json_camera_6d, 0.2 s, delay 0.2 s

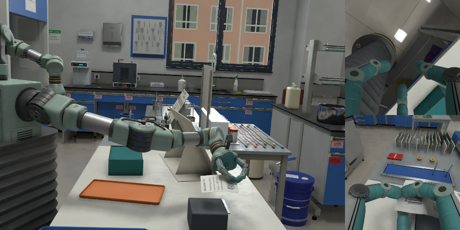R 199 213 1093, 21 54 -82, -91 42 4, 0, tips 0 -8 131, 8 1 132, -6 4 133. L -586 -12 1757, -3 98 20, 37 -17 92, 46, tips 0 31 147, 27 -15 146, -26 -15 147. Base. Camera 1389, 5 -98 -17
{"right": {"position": [0.199, 0.213, 1.093], "rotation": [-0.361, -0.733, -0.576, -0.909, 0.416, 0.041], "gripper": 0.000, "thumb": [0.000, -0.008, 0.131], "index": [0.008, 0.001, 0.132], "middle": [-0.006, 0.004, 0.133]}, "left": {"position": [-0.586, -0.012, 1.757], "rotation": [-0.930, -0.104, 0.352, 0.365, -0.171, 0.915], "gripper": 0.046, "thumb": [0.000, 0.031, 0.147], "index": [0.027, -0.015, 0.146], "middle": [-0.026, -0.015, 0.147]}, "base": [0.000, 0.000, 0.000]}

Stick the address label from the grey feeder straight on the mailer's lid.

{"right": {"position": [0.199, 0.206, 1.091], "rotation": [-0.362, -0.734, -0.574, -0.909, 0.415, 0.042], "gripper": 0.000, "thumb": [0.000, -0.004, 0.129], "index": [0.002, 0.001, 0.128], "middle": [0.000, -0.003, 0.128]}, "left": {"position": [-0.585, -0.011, 1.757], "rotation": [-0.930, -0.104, 0.352, 0.365, -0.171, 0.915], "gripper": 0.046, "thumb": [0.000, 0.031, 0.147], "index": [0.027, -0.015, 0.147], "middle": [-0.027, -0.016, 0.147]}, "base": [0.000, 0.000, 0.000]}
